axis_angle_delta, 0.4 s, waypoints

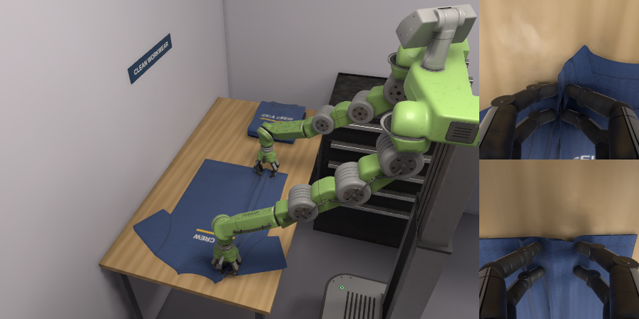R 605 -293 16, 1 0 -100, -100 0 -1, 40, tips 18 -28 146, 18 28 146, -18 27 146, -18 -28 146. L 598 302 13, 0 0 -100, 100 0 0, 8, tips 18 14 142, 18 -9 140, -18 -10 141, -18 10 140. Base. Camera 200 1158 1344, 27 -72 -63, -95 -32 -4

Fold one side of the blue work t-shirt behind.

right position: -0.4 0.0 -0.3; rotation: 0.27 0.96 -0.02 0.4; gripper: 2.4; thumb: 0.0 1.1 -0.3; index: 0.0 -1.5 -0.4; middle: 0.0 -1.5 -0.4; ring: 0.0 1.6 -0.4
left position: 0.0 0.0 -0.3; rotation: 0.95 -0.04 0.32 0.1; gripper: 0.0; thumb: 0.0 -0.4 0.1; index: 0.0 0.3 0.2; middle: 0.0 0.4 0.2; ring: 0.0 -0.4 0.1
base: 0.0 0.0 0.0
